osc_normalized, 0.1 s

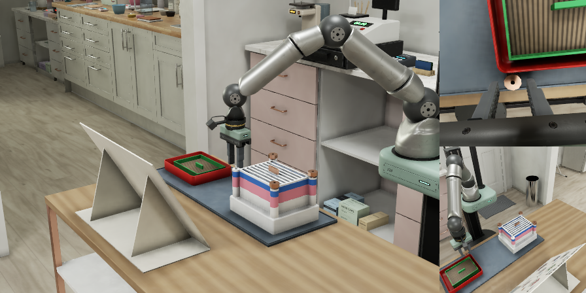R 551 -309 46, 0 0 -100, 0 -100 0, 38. Base. Camera 1654 1273 771, -52 -79 -33, -83 56 -2

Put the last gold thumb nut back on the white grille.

[0.000, 0.000, -0.042, 0.000, 0.000, 0.000, 0.31, 0.000, 0.000, 0.000]
